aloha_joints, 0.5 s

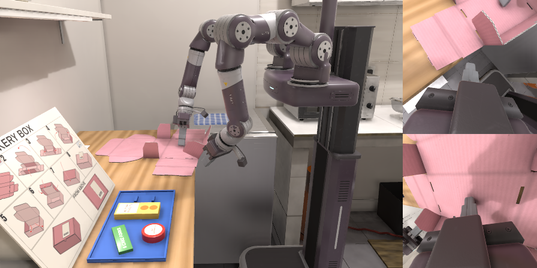R joints -10 72 2 91 -97 -25 112, 501 -20 916, 12 44 -89, 0 -90 -44, 0. L joints 28 63 18 112 -63 -46 -19, 402 210 929, 44 -50 -75, -75 -66 -1, 0. Torso joints 883. Base. Camera 430 1230 1378, -1 -95 -32, -100 2 -1
[0.496, 1.101, 0.321, 1.953, -1.105, -0.809, -0.333, 0.00, -0.167, 1.253, 0.038, 1.580, -1.699, -0.433, 1.952, 0.00, 0.883, 0.000, 0.000, 0.000]

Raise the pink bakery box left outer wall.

[0.341, 1.049, 0.261, 1.932, -1.006, -0.721, -0.141, 0.00, -0.173, 1.256, 0.044, 1.583, -1.692, -0.428, 1.945, 0.00, 0.883, 0.000, 0.000, 0.000]
